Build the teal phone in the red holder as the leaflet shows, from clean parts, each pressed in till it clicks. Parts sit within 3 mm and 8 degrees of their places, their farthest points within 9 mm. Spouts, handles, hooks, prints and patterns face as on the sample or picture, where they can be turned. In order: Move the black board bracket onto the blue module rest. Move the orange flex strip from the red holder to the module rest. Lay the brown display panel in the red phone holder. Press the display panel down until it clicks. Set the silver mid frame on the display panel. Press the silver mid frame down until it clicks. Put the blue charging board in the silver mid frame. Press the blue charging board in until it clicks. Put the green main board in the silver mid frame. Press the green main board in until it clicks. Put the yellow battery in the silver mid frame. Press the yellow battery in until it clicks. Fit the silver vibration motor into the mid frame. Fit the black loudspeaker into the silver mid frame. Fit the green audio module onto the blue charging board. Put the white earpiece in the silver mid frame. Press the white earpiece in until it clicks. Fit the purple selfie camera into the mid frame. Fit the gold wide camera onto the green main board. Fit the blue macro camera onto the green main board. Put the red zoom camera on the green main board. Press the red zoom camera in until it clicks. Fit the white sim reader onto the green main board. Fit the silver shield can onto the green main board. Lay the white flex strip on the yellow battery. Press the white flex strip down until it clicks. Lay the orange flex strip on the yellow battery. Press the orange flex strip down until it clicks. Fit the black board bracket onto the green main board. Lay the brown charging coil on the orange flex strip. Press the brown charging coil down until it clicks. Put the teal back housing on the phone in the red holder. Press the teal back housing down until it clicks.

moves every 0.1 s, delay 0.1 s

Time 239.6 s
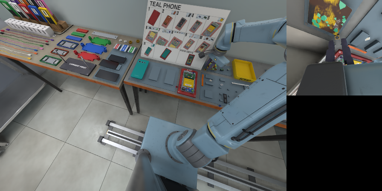C562 R601614365500600500538500407017e591529292

R500508500501500501500
R500509500
R500507499
R499507500
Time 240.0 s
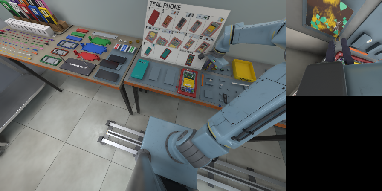C562 R601617365499600501537501407017e592529292

R500507500
R500505500
R500503500
hold
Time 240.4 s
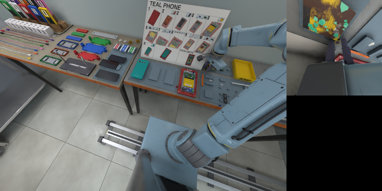C562 R601619365499600501538501407017e593530293

hold
hold
R500500500500500500483
hold
hold
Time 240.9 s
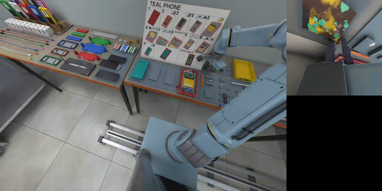C562 R601620365499600501538501407014e593530293

hold
hold
hold
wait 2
R500493500
